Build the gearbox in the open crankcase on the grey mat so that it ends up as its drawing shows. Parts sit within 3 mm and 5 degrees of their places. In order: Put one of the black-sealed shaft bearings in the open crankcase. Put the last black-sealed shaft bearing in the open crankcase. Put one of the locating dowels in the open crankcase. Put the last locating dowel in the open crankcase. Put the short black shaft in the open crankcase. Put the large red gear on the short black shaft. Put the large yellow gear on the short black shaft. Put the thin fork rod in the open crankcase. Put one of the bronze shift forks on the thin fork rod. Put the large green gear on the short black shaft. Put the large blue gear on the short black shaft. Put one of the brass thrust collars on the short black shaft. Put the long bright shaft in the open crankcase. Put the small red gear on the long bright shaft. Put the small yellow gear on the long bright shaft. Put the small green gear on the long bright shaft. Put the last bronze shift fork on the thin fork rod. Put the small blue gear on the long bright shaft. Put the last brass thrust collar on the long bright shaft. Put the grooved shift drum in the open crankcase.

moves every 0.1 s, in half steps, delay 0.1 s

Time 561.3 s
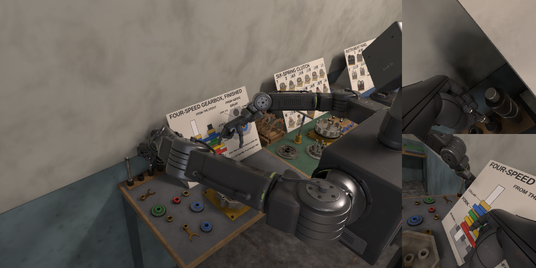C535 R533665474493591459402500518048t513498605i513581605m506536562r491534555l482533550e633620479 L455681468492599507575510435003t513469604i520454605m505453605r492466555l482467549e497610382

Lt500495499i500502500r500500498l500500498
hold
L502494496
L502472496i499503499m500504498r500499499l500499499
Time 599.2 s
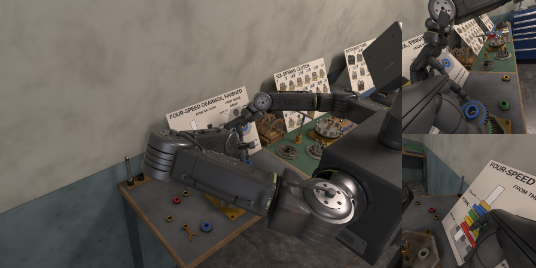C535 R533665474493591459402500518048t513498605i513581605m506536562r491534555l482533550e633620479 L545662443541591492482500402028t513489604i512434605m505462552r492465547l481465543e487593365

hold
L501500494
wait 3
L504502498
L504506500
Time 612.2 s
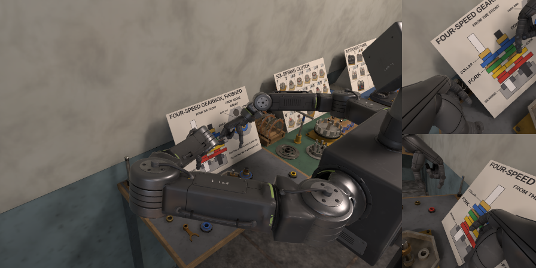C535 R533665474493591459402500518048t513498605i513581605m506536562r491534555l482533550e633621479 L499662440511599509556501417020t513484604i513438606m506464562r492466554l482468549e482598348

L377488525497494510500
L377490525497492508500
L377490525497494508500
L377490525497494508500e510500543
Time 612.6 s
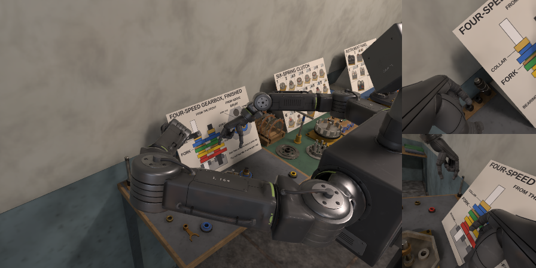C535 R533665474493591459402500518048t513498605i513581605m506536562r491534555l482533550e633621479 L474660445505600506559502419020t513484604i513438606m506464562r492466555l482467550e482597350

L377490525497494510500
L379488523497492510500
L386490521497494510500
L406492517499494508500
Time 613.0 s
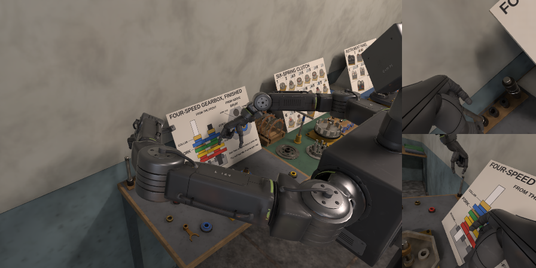C535 R533665474493591459402500518048t513498605i513581605m506536562r491534555l482533550e633621479 L452659449501600504562503422020t513484604i513438606m506464562r492466555l482467550e484598357

L430494514499496506500
L461498508
hold
L500500500
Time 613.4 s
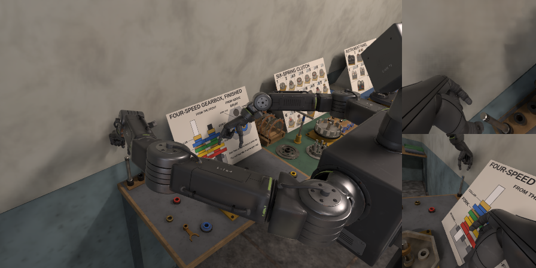C535 R533665474493591459402500518048t513498605i513581605m506536562r491534555l482533550e633621479 L437658452498600503564504423020t513484604i513438606m506464562r492466555l482467550e487602366

hold
L504498498500500502500
hold
hold
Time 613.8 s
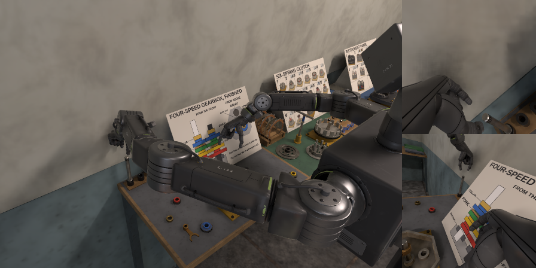C535 R533665474493591459402500518048t513498605i513581605m506536562r491534555l482533550e633621479 L437658452497600503564504423020t513484604i513438606m506464562r492466555l482467550e487602367

hold
hold
L504498496
L506496497
hold
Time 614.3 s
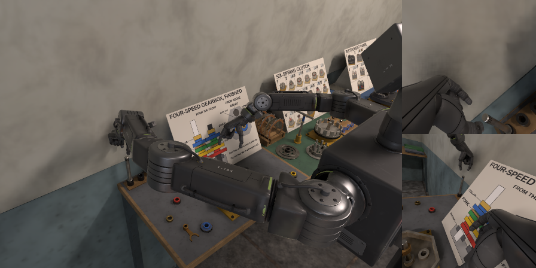C535 R533665474493591459402500518048t513498605i513581605m506536562r491534555l482533550e633621479 L437658453497600503564504423020t513484604i513438606m506464562r492466555l482467550e487602367

hold
hold
L504516496t500497500i500504500
L504534496t500495500i500505500
L504546498
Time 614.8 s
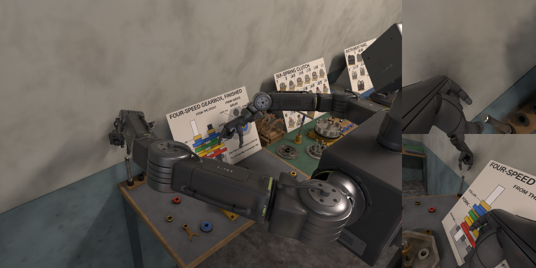C535 R533665474493591459402500518048t513498605i513581605m506536562r491534555l482533550e633621479 L437658452497600503564504423019t513483604i513439606m506464562r492466555l482467550e487602367

L502548498t500496500i500505499
L502538500t500492498i501509497m500500498r500500499l500500499
L502528498t500499500i500500499m499500500r500501501l501500500
L504514498
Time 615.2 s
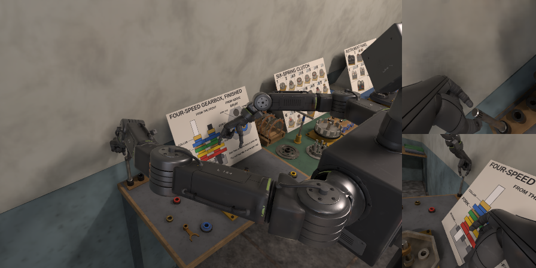C535 R533665474493591459402500518048t513498605i513581605m506536562r491534555l482533550e633621479 L437666453497600503564504423010t513477604i513446605m506464562r492466555l482467550e488607368

Li499495501r500500501l500500501
Lm500500501
Li500499501
hold
Lt500497500i500501500
L502498498500502500500t500495500i500505500
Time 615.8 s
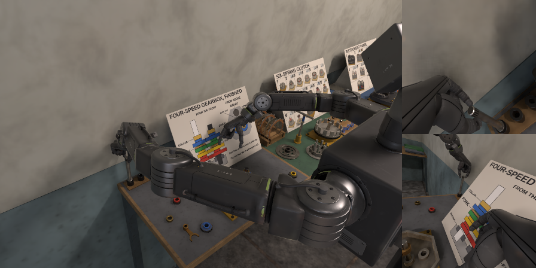C535 R533665474493591459402500518048t513498605i513581605m506536562r491534555l482533550e633621479 L437668453497600503564504423012t513478604i513443605m505464562r492466555l482467550e488608369

hold
Lt500496500i500505500
L504498496500502500500t500496500i501506500
Lt500496500
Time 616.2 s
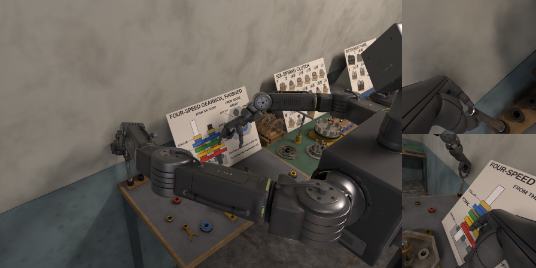C535 R533665474493591459402500518048t513498605i513581605m506536562r491534555l482533550e633621479 L437668453497600503563504423005t513473604i513447606m505464562r492466556l482467550e489608369

Lt500497499i500504499
Lt500491497i501509496m500500498r500500498l500500498
Lt501486495i502514494m500500497l501500498
Lt501485495r500500497
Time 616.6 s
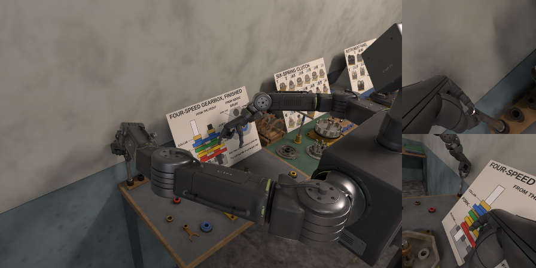C535 R533665474493591459402500518048t513498605i513581605m506536562r491534555l482533550e633621479 L437668453497600503563504422004t513473605i513449606m505464563r492466555l482467550e488608369

L502494498t502485495i503514495m500500497l501499498
L502474496t501490497i501510497m500500497r500500498l501500498
L508452497t501493498i501506498r500500498e496470496
L529444493i500507498m500500497r500500498l500500498
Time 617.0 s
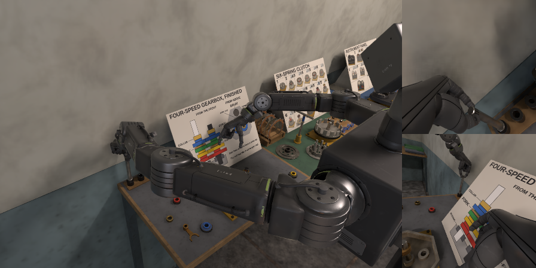C535 R533665474493591459402500518048t513498605i513581605m506536562r491534555l482533550e633621479 L437668453497600503563504422003t513472604i514450605m505463558r492466552l483467547e488608369

L557450487r500500498l500500498
L588464480t501491497i501509497m500500497r500500498
L613474476t501489497i502511497r500500498l500500498
L625482474t501488496i502512496m500500498r500499498
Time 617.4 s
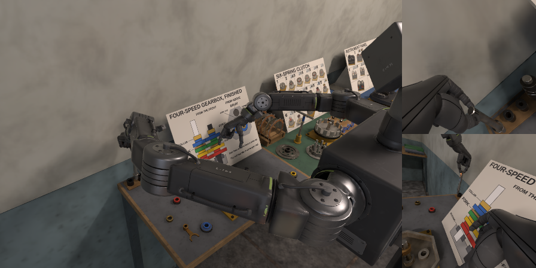C535 R533665474493591459402500518048t513498605i513581605m506536562r491534555l482533550e633620479 L447659451497600503563505422003t513472604i513449605m505463555r492466550l482467545e485599362

L629484474500498498500t501487495i502513495m500499498l500499499
L631486474t501485495i502515495l500499499e495478471
L631486474r500499499e498480482
L631486474t502485495l500499499e501482494
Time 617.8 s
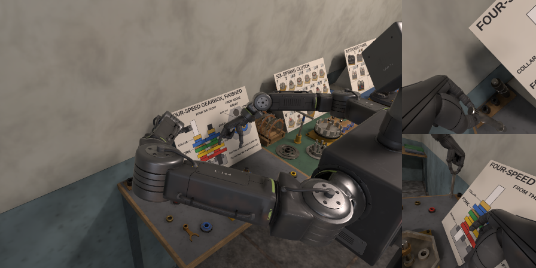C535 R533665474493591459402500518048t513498605i513581605m506536562r491534555l482533550e633620479 L469657447497600504563505423003t513472604i513450605m505462553r492465548l482466544e483594354

L629486474i503514494e502484500
L629486474e505486513
L631488474e506488521
L631488474e509492531
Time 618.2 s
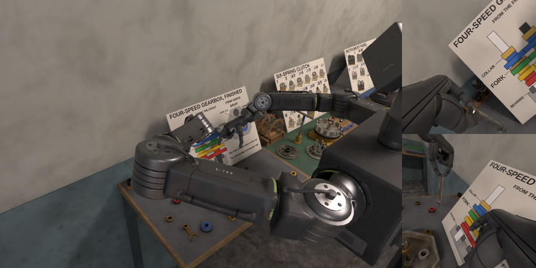C535 R533665474493591459402500518048t513498605i513581605m506536562r491534555l482533550e633621479 L491655443497600504563505423003t513472604i514450605m505462553r492465547l482465543e483591353

L631490476e514488543
L631492476e523466556
L631494476e535444572
L629496476e552424583
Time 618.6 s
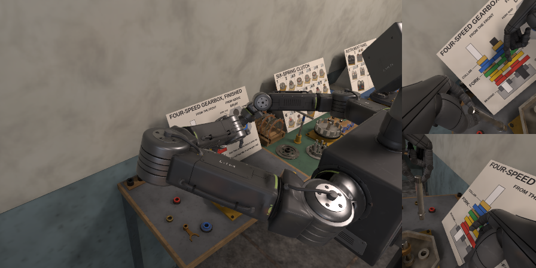C535 R533665474493591459402500518048t513498605i513581605m506536562r491534555l482533550e633621479 L513653439497600504563505423003t513472604i515450605m505462553r492465547l482465543e485588359

L621496475498498500500e566418589
L601498477e565428576
L574498483e557444558
L543498490e537468534
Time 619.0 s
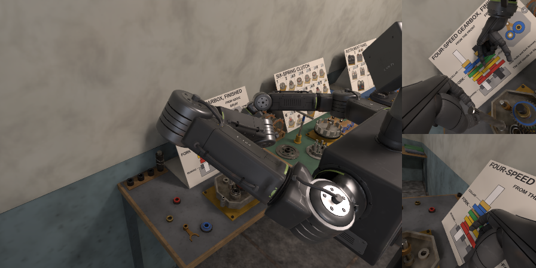C535 R533665474493591458402500518048t513498605i513581605m506536562r491534555l482533550e633620479 L533653435497600504564505423003t513472604i515450605m505462553r492465547l482465543e495575373

L519498494e519484516
hold
L500498496
hold
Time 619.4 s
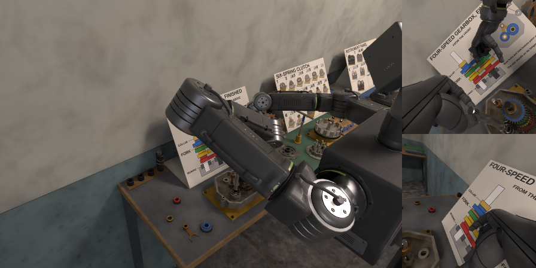C535 R533665474493591459402500518048t513498605i513581605m506536562r491534555l482533550e633620479 L536653434497600503564504423003t513472604i515450605m505462553r492465547l482465543e500571377

Lt503485495r499499499
hold
L500498498
L498498498
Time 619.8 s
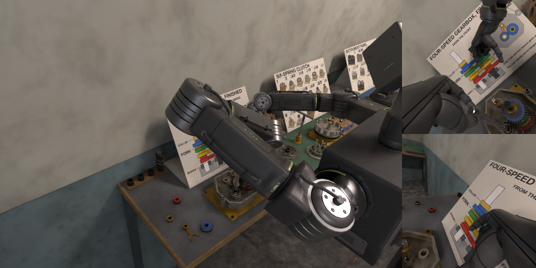C535 R533665474493591459402500518048t513498605i513581605m506536562r491534555l482533550e633620479 L537653434497600503564504423003t514472604i515450605m505462553r491464547l482465543e500571377

hold
hold
hold
L502502500e506498505
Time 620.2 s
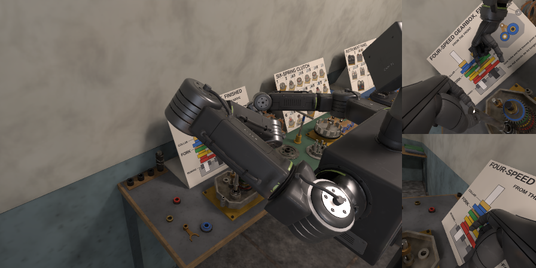C535 R533665474493591459402500518048t513498605i513581605m506536562r491534555l482533550e633620478 L536653434497600503564504423003t514472604i515450605m505462553r491464547l482465543e500571377

L504506500e511494509
L504510500e517490514
L502512498e513492511
L500512498e511498511
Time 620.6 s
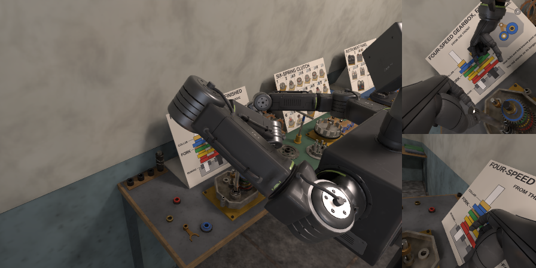C535 R533665474493591459402500518048t513498605i513581605m506536562r491534555l482533550e633621479 L537655435497600503564504423003t514472604i515450605m505462553r491464547l482465543e501570378

L500512498
L500508498
hold
hold
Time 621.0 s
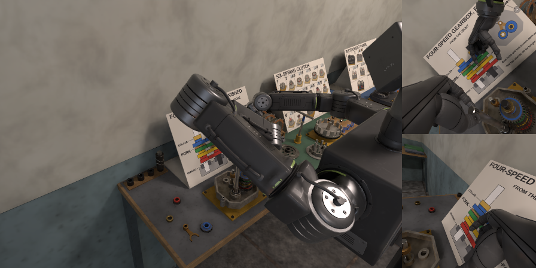C535 R533665474493591459402500518048t513498605i513581605m506536562r491534555l482533550e633621479 L537657435497600503564504423003t514472604i515450605m505462553r491464547l482465543e502570380

Lt504485494i501513495
hold
hold
L500502498t501486495i501514495
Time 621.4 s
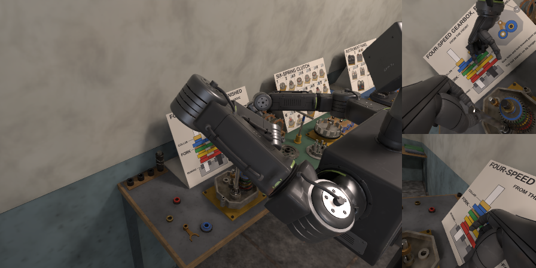C535 R533665474493591459402500518048t513498605i513581605m506536562r491534555l482533550e633621479 L537657435497600503564504423002t516471604i514450605m505462553r491464547l482465543e502570380

L502506498498500502500
L502514498
L502518498
L502522498t498487495
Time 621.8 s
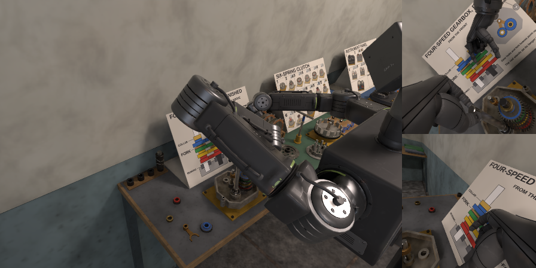C535 R533665474493591459402500518048t513498605i513581605m506536562r491534555l482533550e633621479 L537659435496600502564504423002t517471604i513450605m505462553r491464547l482465543e503571381

L500520496
L500512496
hold
hold
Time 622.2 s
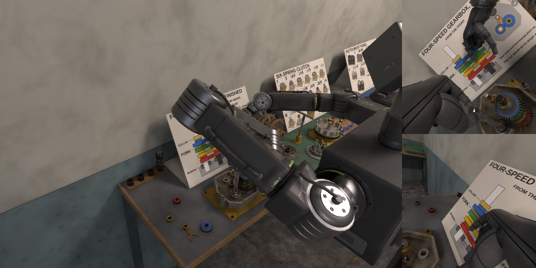C535 R533665474493591459402500518048t513498605i513581605m506536562r491534555l482533550e633621479 L537662435496600502564504423002t516471604i513449605m505462553r491464547l482465543e503574382

hold
Lt499493498i501508498
Lt501500500i500501500
Lt500501500i500499500
L498496496t500502500i500499500
L483498490502502496500t500502500i500498500
